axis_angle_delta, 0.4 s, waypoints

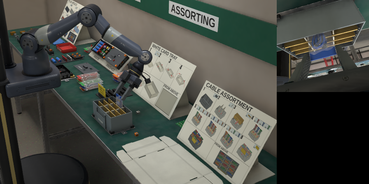R 337 -443 136, -67 -5 -74, 8 -100 0, 56. Base. Camera -443 -1992 1000, 45 78 -44, 87 -50 0

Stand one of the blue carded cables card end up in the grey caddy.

position: 0.0 0.0 0.0; gripper: 5.9
base: 0.0 0.0 0.0
